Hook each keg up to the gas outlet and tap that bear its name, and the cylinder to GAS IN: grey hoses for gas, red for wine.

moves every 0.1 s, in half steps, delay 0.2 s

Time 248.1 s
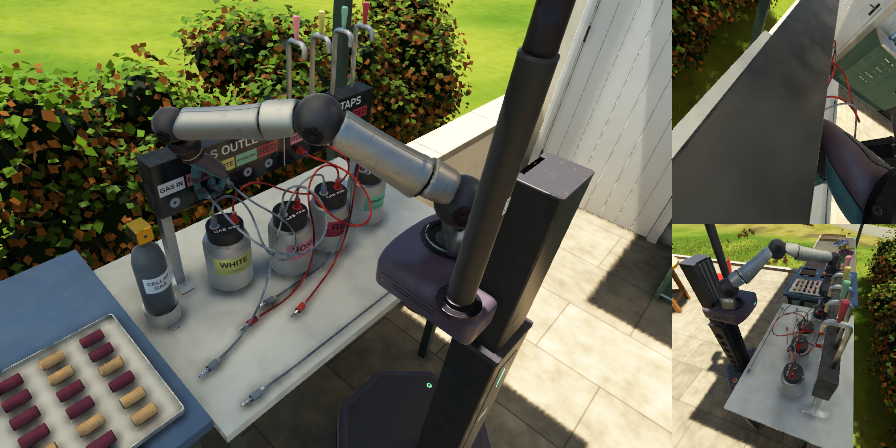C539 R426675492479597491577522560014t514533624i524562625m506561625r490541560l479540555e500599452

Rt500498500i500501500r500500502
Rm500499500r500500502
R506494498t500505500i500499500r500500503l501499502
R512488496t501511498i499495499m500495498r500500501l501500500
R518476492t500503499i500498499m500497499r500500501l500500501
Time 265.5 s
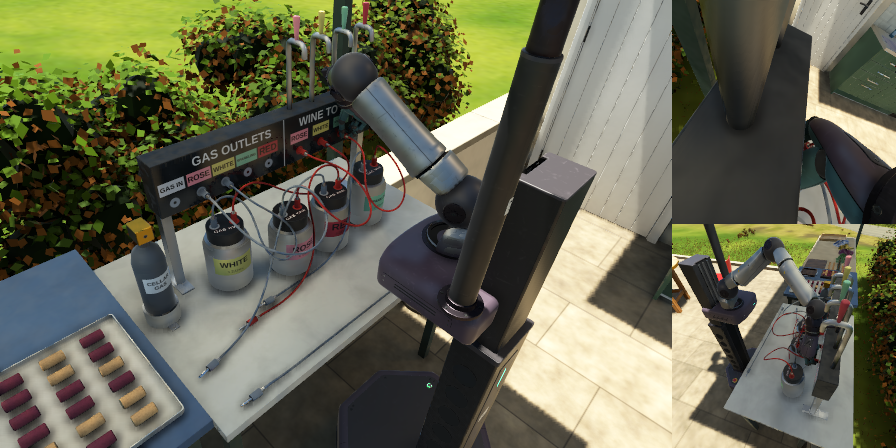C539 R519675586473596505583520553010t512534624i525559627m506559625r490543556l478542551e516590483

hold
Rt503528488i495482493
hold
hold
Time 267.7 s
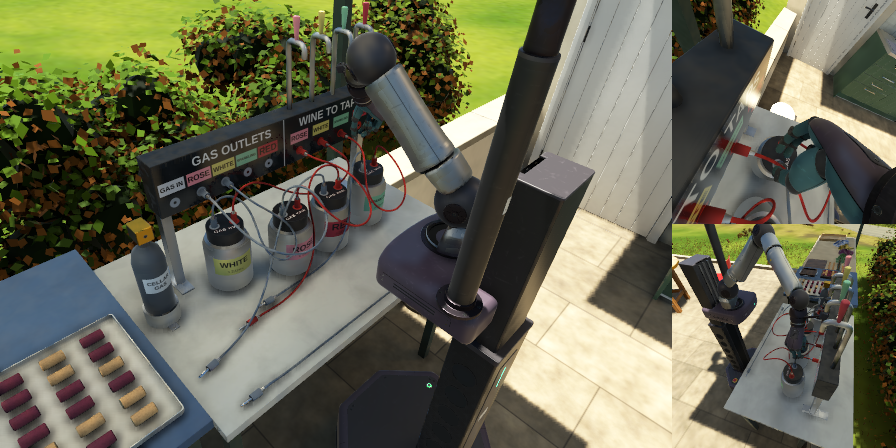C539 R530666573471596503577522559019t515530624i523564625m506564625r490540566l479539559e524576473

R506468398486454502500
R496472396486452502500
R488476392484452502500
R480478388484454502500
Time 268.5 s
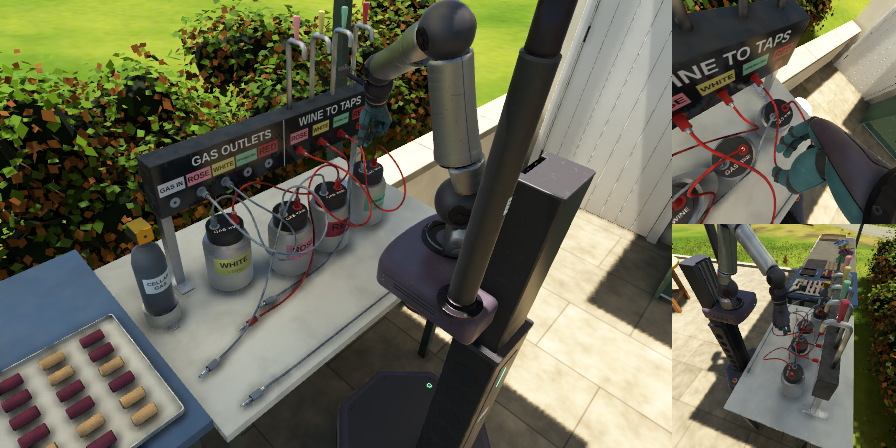C539 R529657538474593474538535586020t515530624i523564625m507564625r490540566l479539560e553556453

R452492372484456504500
R450494374484458506500
R448496372486460506500
R446498374488462506500
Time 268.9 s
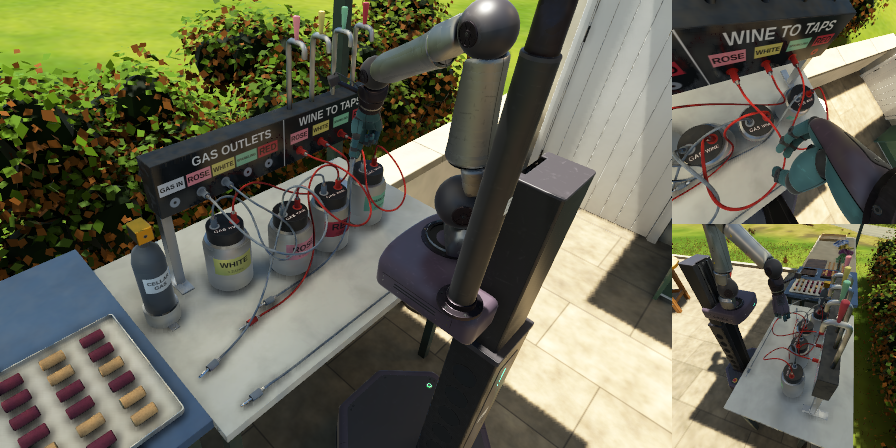C539 R521655516481590460515543589020t515530624i523564625m507564625r490540566l479539560e569553447

R444500372488464508500
R442502374490466508500
R440506376492466508500
R438508376494468508500
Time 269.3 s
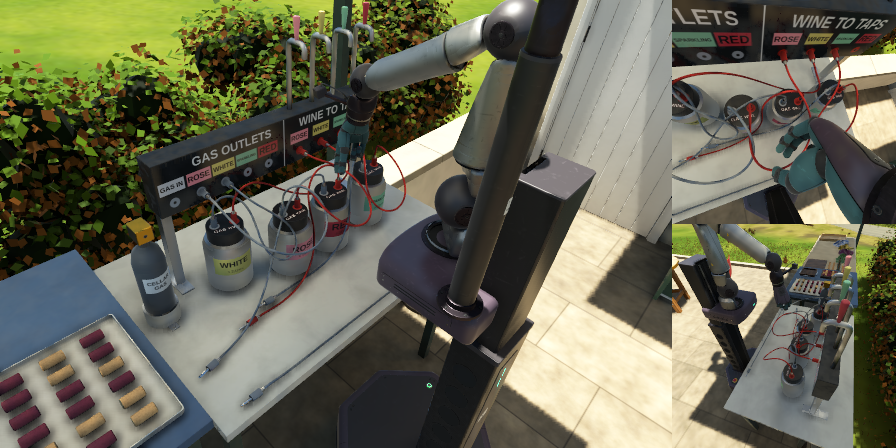C539 R512655495488586451494549587020t515530624i523564625m507564625r490540566l479539560e579552446

R436512376496468508500
R434514376498470510500
R434518378500470510500
R432522380502470510500
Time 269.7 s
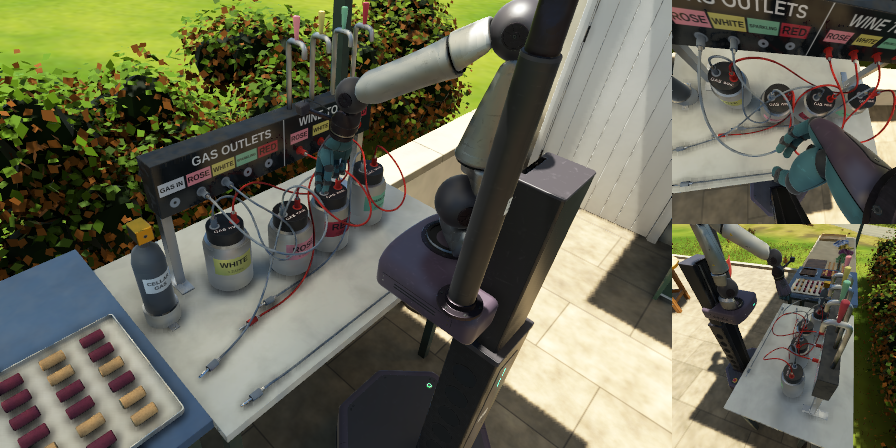C539 R501656475494585447476550583020t515530624i523564625m507564625r490540566l479539560e582553446

R432528382504472510500
R428532384506472510500
R428538388508472510500e426506472
R426544390510472512500e418510460
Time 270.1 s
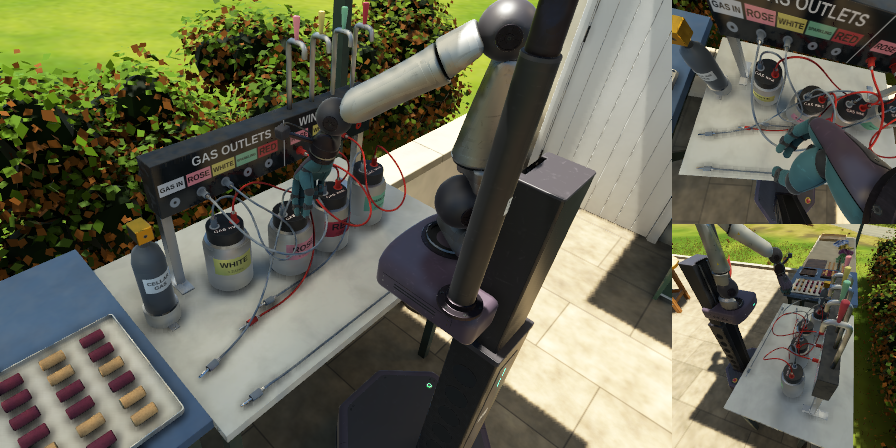C539 R490660455498585448460547579020t515530624i523564625m507564625r490540566l479539560e576552445

R424550394514472512500
R422558400516472512500
R422568408520472510500
R422578416522472510500
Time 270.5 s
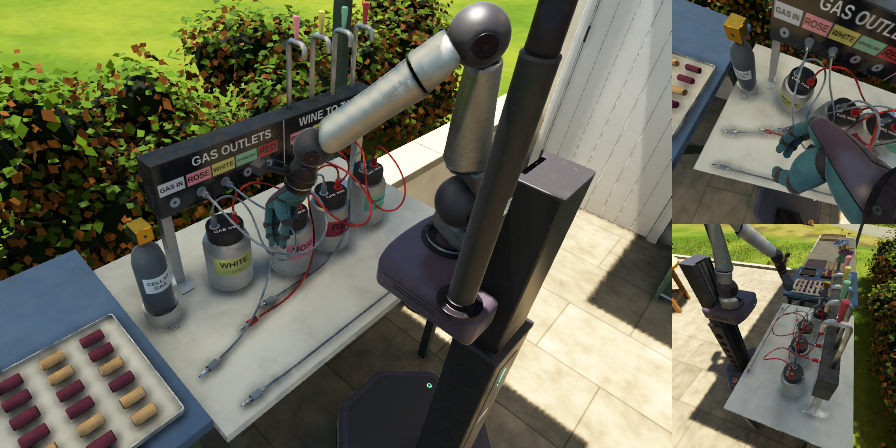C539 R477668437502589454445540574020t515530624i523564625m507564625r490540566l479539560e563554440

R422586426524474510500
R424594436526474510500
R426602448528476508500
R428610458528478508500
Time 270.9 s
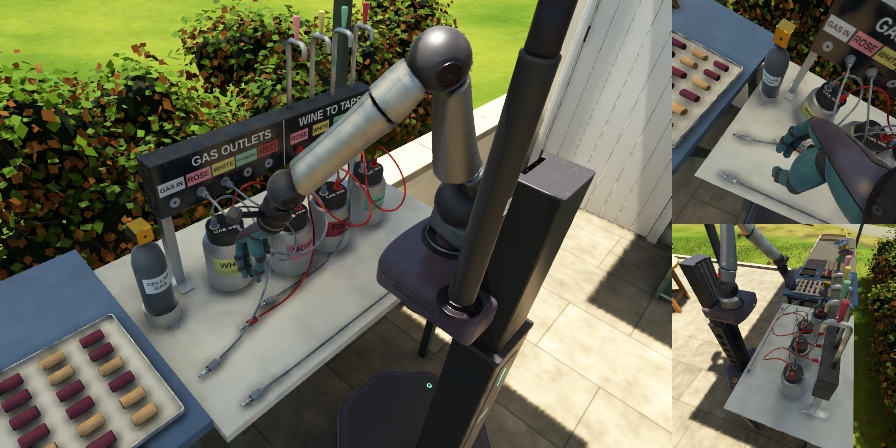C539 R464681423504594466432528568020t515530624i523564625m507564625r490540566l479539560e546560427

R432616470528480506500
R436620478528482506500
R442624486524484506500
R448628492520490510500
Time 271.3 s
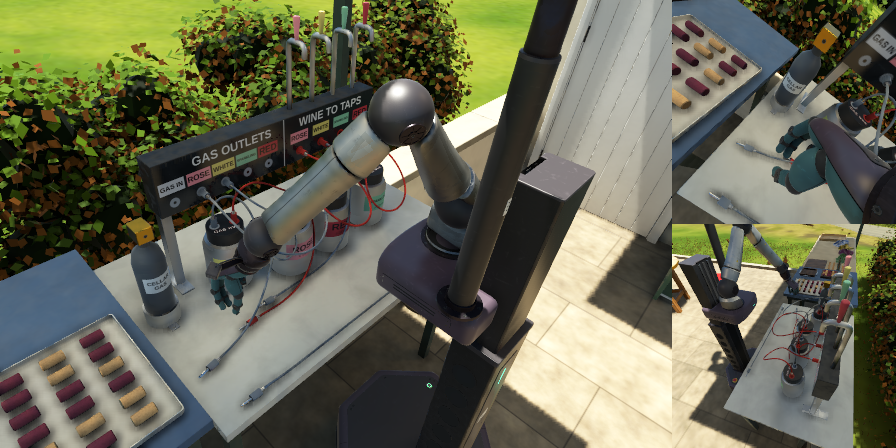C539 R452700417504598481423515562020t515530624i523564625m507564625r490540566l479539560e531575410

R454628498516496512500
R462628502512500512500
R472620504508500510500
R482608506506500508500
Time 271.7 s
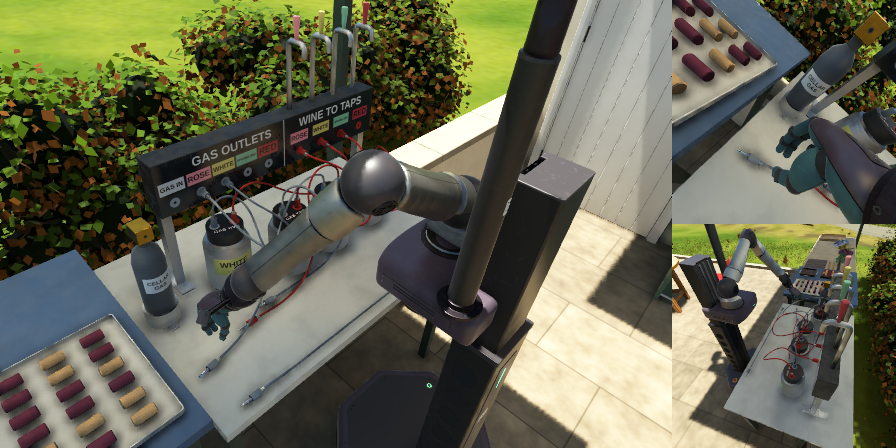C539 R443721415501600493419505559020t515530624i523564625m507564625r490540566l479539560e522596394

R490580506
R496546504
hold
hold
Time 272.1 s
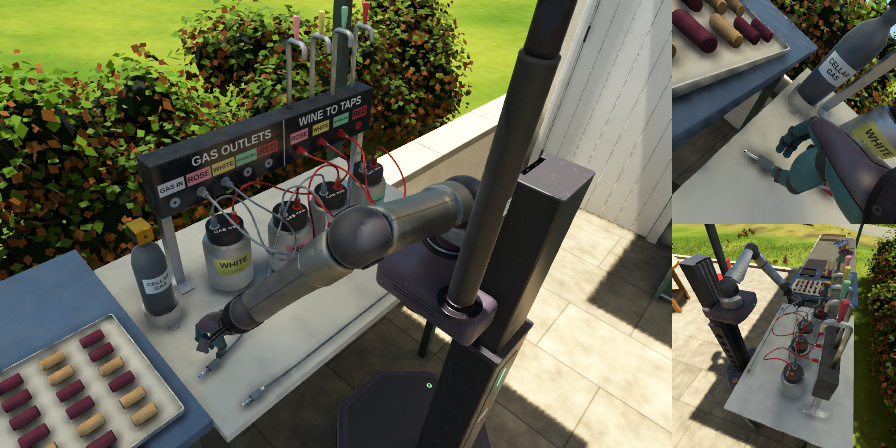C539 R440739416497600496419500559020t515530624i523564625m507564625r490540566l479539560e518618385

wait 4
R502500502
hold
hold
R502498502
hold
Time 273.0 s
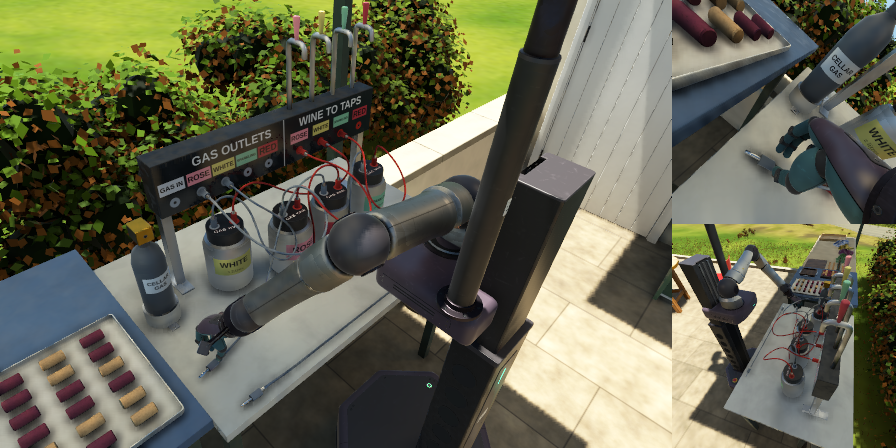C539 R439739416497600496419500559020t515530624i523564625m507564625r490540566l479539560e518619385

hold
R502510500500496500500
R500524498500492500500
R500534498500492500500
R500534498
R502530500
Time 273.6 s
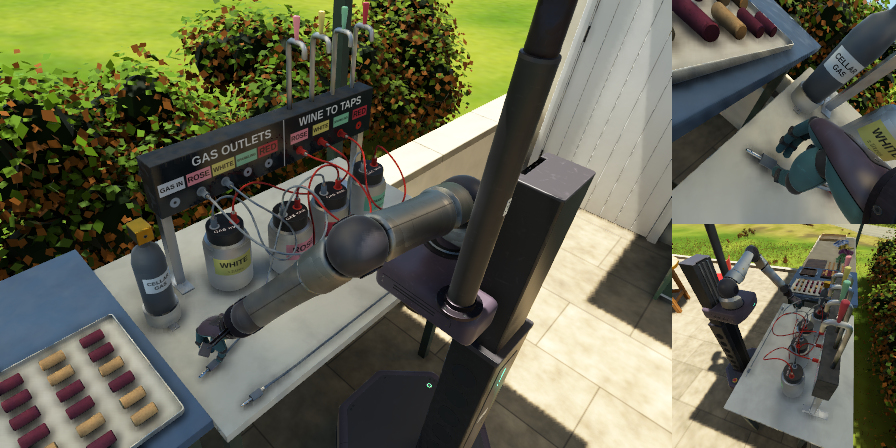C539 R439742416497600496418500557020t515530624i523564625m507564625r490540566l479539560e517621385

R502524500
R502516500
R502510500
R502504500
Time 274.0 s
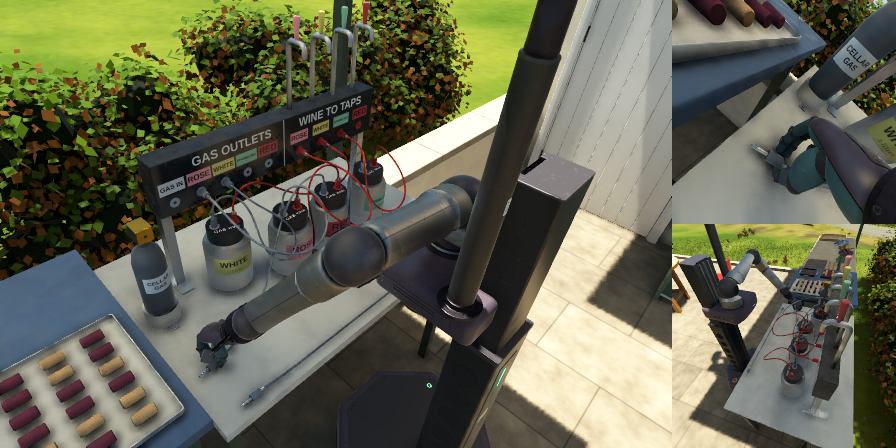C539 R439747416497600496417500556020t515530624i523564625m507564625r490540566l479539560e516626384

hold
hold
Rt500505500i500497500m500495500
hold
Ri500496500
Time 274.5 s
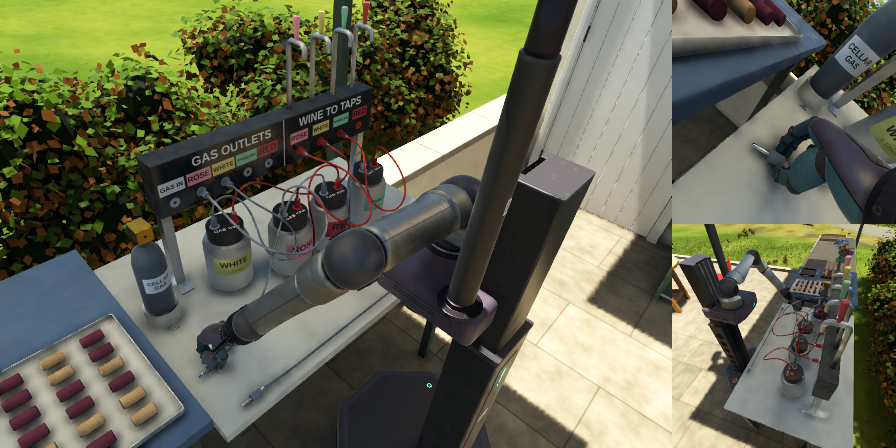C539 R439747416497600496417500556020t515530624i523564625m506564625r490540566l479539560e516627384

Rt500499500i500501500m500495500
Rt501507498i500498499m500497499
Rt502514495i499494498m499495497r500500497l501500497
Rt502521492i499491497m499493496
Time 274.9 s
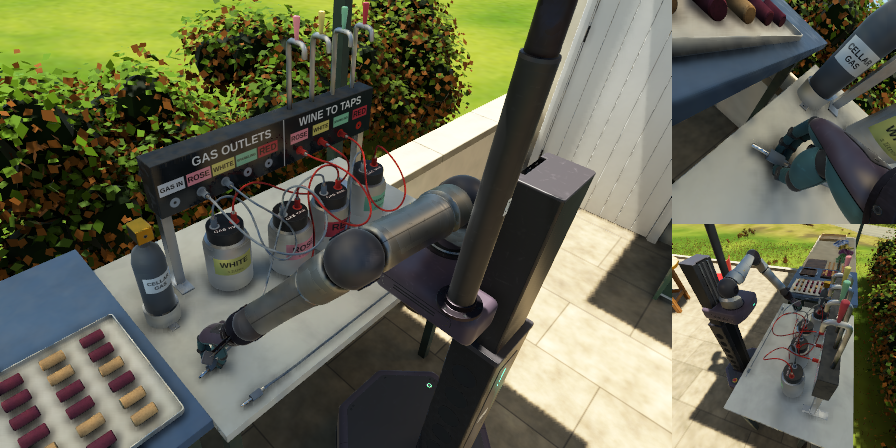C539 R439747416497600496417500556014t515532625i524562625m507560625r490540566l479539560e516627384

Rt502519493r500500497
Rr500500497l501500497
Rt502517494
Rr500500497
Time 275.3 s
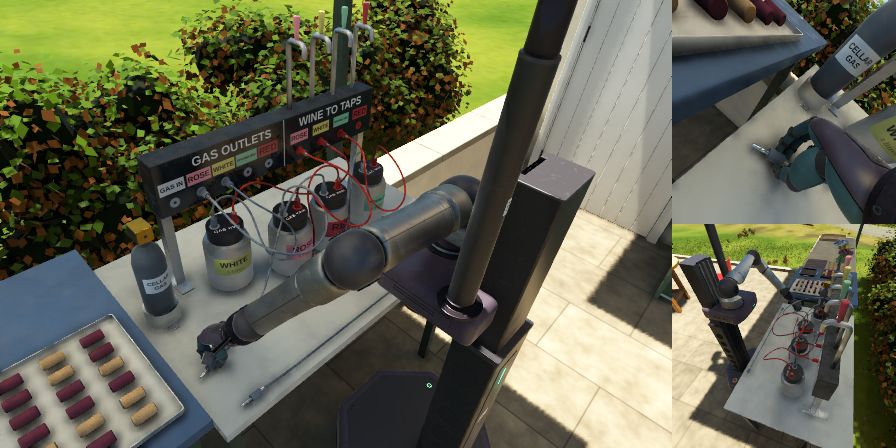C539 R439748416497600496417500556011t515535623i524562625m506559624r490540563l479539557e516627384

Rm500492497r500500497l500500498
hold
hold
R520478502498506498500t503523491i498489496m499490495r500501498l500501499
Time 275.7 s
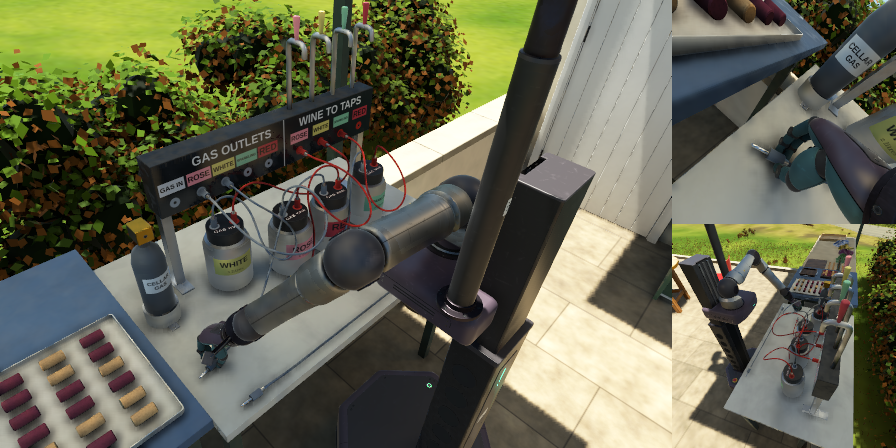C539 R439748416497600496417500556011t515535623i524562625m506559624r490540559l479539554e516627384

R540454504496512496500t503524490i498488496m499489495l500501499
R568434508494522492500l500501499
R590430514492532488500r499501499l500501499
R604434518490540482500
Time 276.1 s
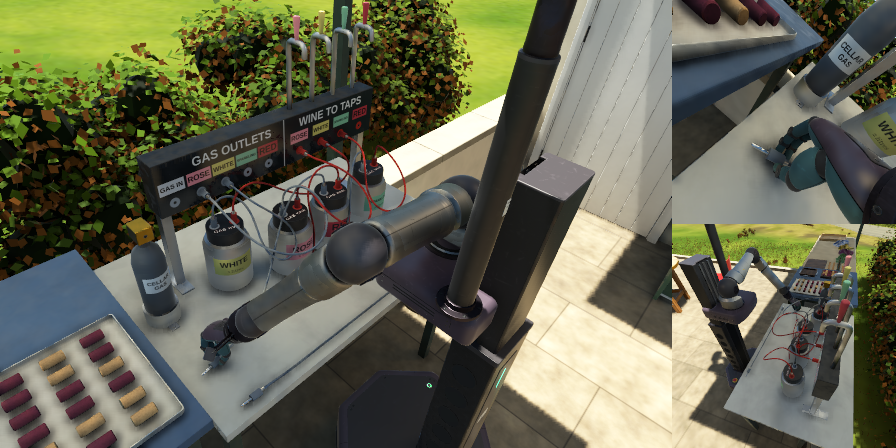C539 R444742416499600494420502560010t515535623i524562625m506559624r491541557l479540552e519620384

R612440522490542480500
R614444522490544478500t503524490i498487496r500502499l500501499
R614448524490544478500
R614448526492544476500
